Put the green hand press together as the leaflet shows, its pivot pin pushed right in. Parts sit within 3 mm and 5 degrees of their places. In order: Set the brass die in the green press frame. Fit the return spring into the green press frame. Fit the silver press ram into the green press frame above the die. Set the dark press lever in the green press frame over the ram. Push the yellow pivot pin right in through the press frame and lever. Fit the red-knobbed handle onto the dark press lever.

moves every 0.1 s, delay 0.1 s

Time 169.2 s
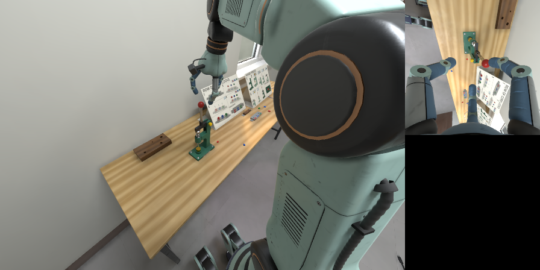C543 R505561368486598515472482594070t500457646i537521647m463522646e535515276 E465542

hold
hold
hold
hold
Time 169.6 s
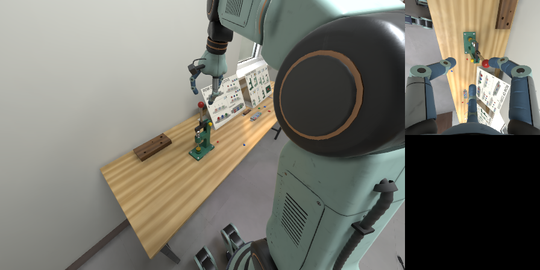C543 R505561368486598515472482594070t500457646i537521647m463522646e535515276 E465542

hold
hold
hold
hold
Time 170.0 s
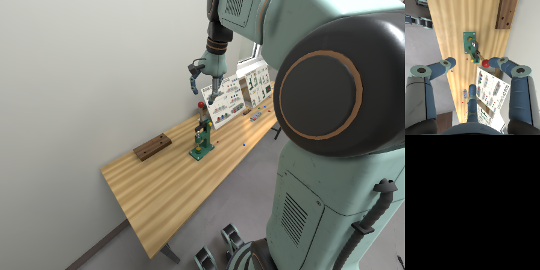C543 R505561368486598515472482594070t500457646i537521647m463522646e535515276 E465542

done
